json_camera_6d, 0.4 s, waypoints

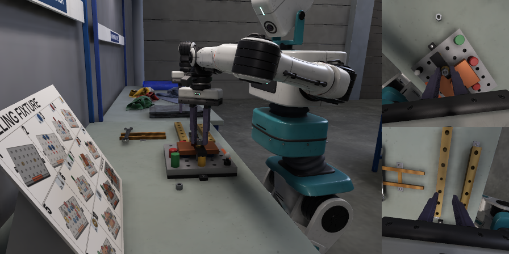R -19 -76 1295, -2 97 25, 99 -1 12, 39. L 28 42 943, -1 97 24, -93 -10 36, 26. Base. Camera 372, 2 -97 -25
{"right": {"position": [-0.019, -0.076, 1.295], "rotation": [-0.120, -0.248, 0.961, 0.993, -0.013, 0.120], "gripper": 0.039}, "left": {"position": [0.028, 0.042, 0.943], "rotation": [-0.373, 0.220, -0.901, -0.928, -0.099, 0.360], "gripper": 0.026}, "base": [0.000, 0.000, 0.000]}

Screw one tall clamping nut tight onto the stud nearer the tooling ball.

{"right": {"position": [-0.018, -0.077, 1.294], "rotation": [-0.120, -0.249, 0.961, 0.993, -0.014, 0.120], "gripper": 0.039}, "left": {"position": [0.028, 0.042, 0.943], "rotation": [0.425, 0.223, -0.877, -0.905, 0.090, -0.416], "gripper": 0.026}, "base": [0.000, 0.000, 0.000]}
